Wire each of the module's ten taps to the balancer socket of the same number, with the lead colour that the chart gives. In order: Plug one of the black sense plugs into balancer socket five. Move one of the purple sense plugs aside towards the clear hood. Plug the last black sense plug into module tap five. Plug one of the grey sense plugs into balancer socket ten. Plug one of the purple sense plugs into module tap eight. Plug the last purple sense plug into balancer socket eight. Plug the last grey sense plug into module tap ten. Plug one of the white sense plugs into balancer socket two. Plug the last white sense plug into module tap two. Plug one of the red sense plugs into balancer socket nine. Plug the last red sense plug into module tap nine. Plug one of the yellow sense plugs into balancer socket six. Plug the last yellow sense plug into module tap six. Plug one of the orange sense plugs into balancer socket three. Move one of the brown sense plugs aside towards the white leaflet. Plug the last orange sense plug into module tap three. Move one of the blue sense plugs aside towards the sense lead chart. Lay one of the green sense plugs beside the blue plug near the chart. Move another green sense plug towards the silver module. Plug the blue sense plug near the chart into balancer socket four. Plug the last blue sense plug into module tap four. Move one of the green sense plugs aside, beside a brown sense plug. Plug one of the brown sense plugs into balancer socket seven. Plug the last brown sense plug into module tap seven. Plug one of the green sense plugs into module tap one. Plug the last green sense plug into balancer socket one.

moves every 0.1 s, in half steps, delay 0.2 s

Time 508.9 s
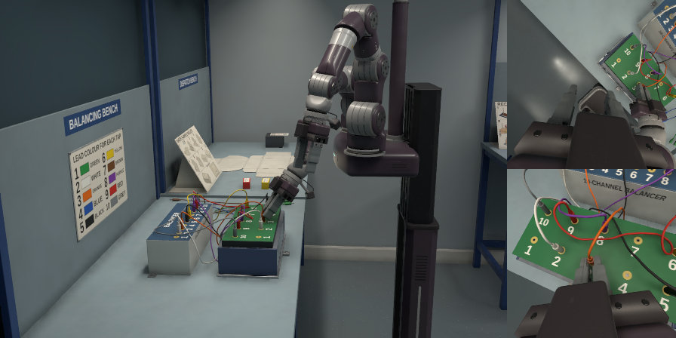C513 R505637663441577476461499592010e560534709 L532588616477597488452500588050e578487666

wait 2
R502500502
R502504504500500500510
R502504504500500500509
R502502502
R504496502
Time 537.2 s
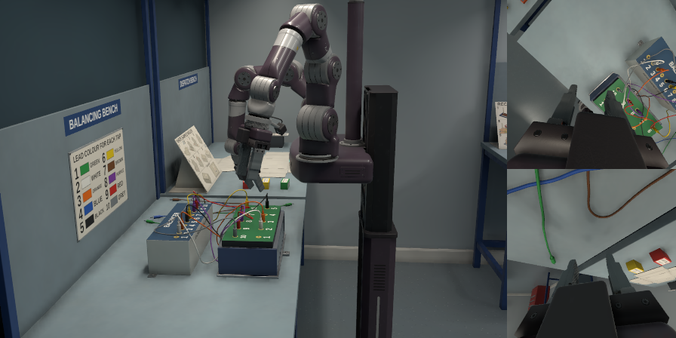C513 R503652796539584537432499573050e494535770 L493587598477597488452500588050e538487647

R616510477504554485500
R577520486503536490500
R538524494502520496500
R512518497
hold
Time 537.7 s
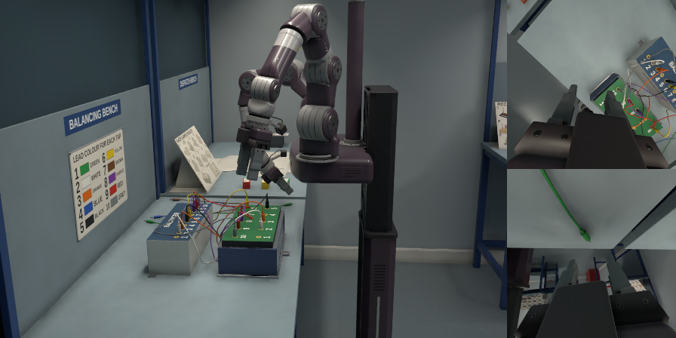C513 R533654790561577517474500597050e498541780 L493587598477597488452500588050e538487647

hold
R502498500
R502500500500500500473
R502504500500496500500
R500508500500490500500
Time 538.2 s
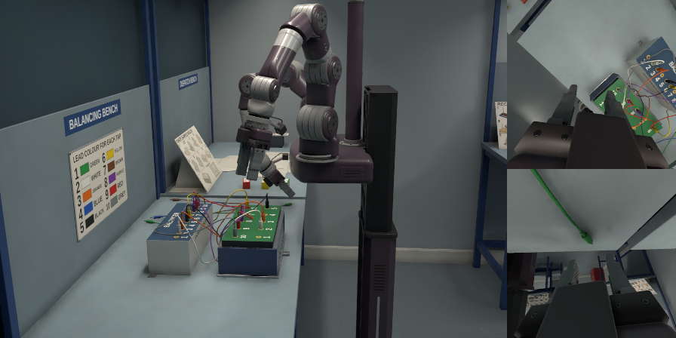C513 R534656790562577515477499597050e498543781 L493587598477597488452500588050e538487647

R498516500498480500500
R496522502498470500500
R496528502500468500500
R496532502500472500500
R498528500500482500500
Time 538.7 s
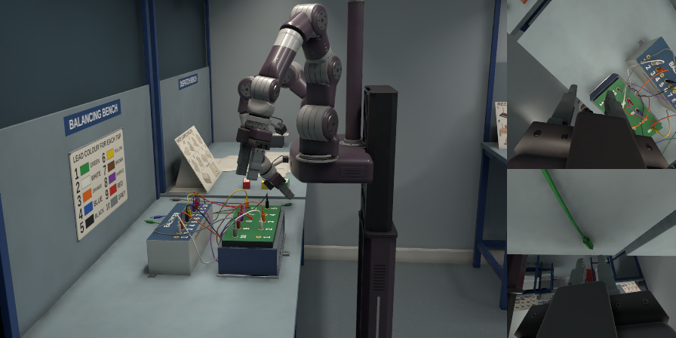C513 R534659790561577521467500595023e497546778 L493587598477597487452500588050e538487647

R500520500
R500512500
R502506502
R502502500
R502500500
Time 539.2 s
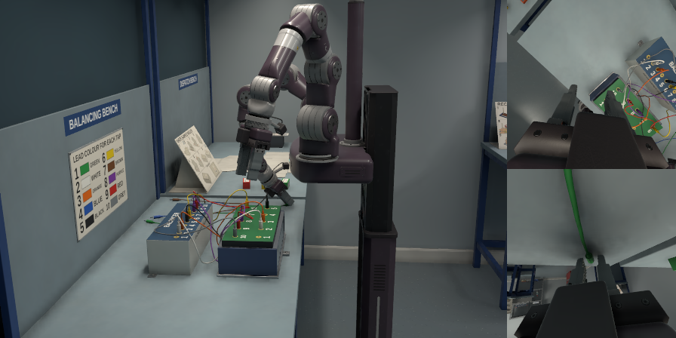C513 R533666790557576531452500588023e495553774 L493587598477597488452500588050e538487647

R502500500500500500477
hold
hold
hold
hold
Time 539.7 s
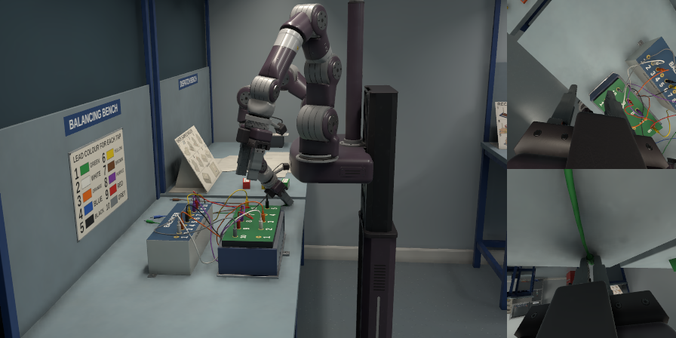C513 R533667790557576531452500588011e495554774 L493587598477597488452500588050e538487647

hold
hold
hold
R500500498
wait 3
R498490500500502500500
R496476496500506502500
R493454491500510502500
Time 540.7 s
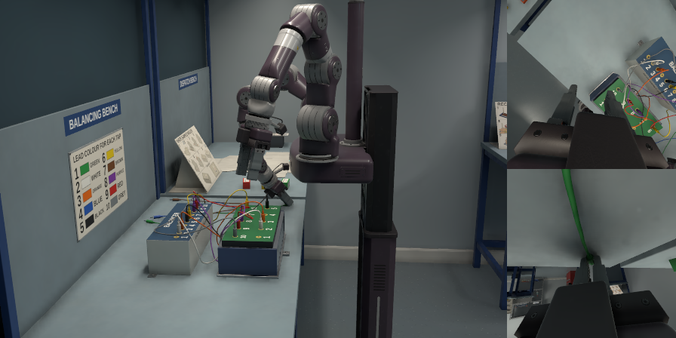C513 R533667790557576531452500588010e495554774 L493587598477597488452500588050e538487647

R488434483500514500500
R487424471500518498500
R485422457500520498500
R488426443500520498500
R491432433500520498500
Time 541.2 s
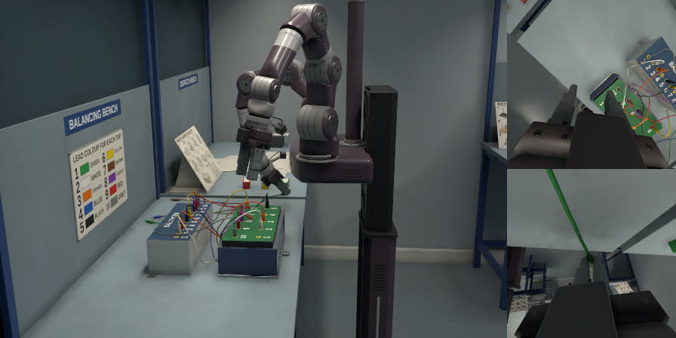C513 R530652785559577525462499593010e495540772 L493587598477597487452500588050e538487647

R496440426498520498500
R497448420498520498500
R497460414498522498500
R494472410498522498500
R494490406498522498500
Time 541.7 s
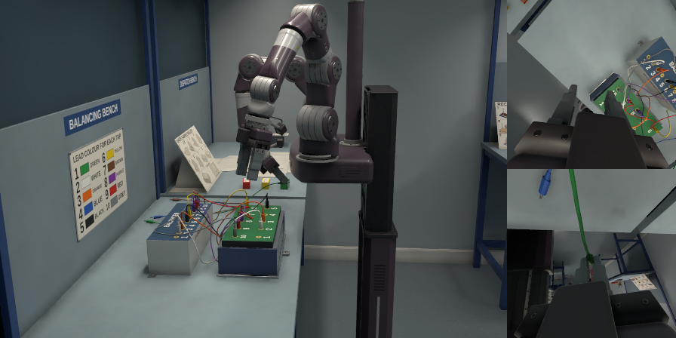C513 R527636767562577516477498597010e497524759 L493587598477597487452500588050e538487647

R496506404498522498500
R498524408496522500500
R499538414496520500500
R500552422496520500500
R503564431498522500500
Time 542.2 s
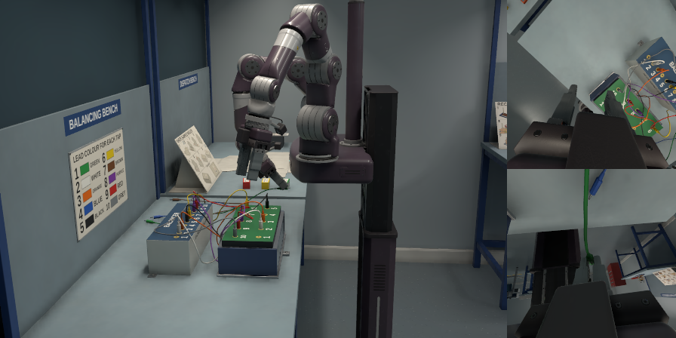C513 R526636745564577505493499600010e496523743 L493587598477597487452500588050e538487648

R504576445498522502500
R504584459498520502500
R504584477498520502500
R505576491498518502500
R504556500498514502500
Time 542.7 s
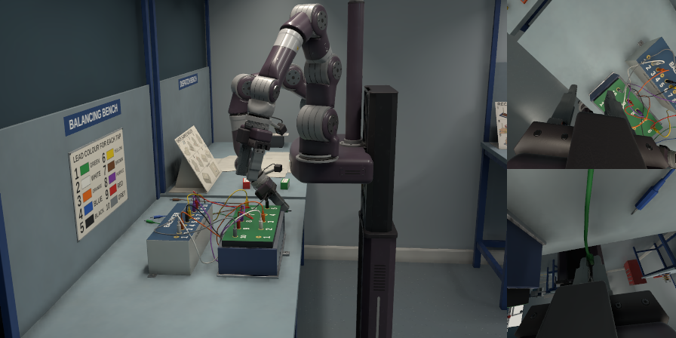C513 R526656728564576493512499599010e492540733 L493587598477597488452500588050e538487648

R502538502498508502512
R502518502
hold
hold
R500498502
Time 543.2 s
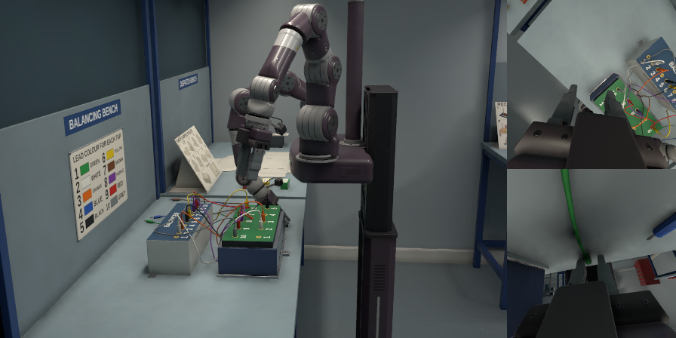C513 R527667727563576487520500598022e489553735 L493587598477597488452500588050e538487647

R500490502
R500480502500500500528
R502464502
R502450500
R502454500
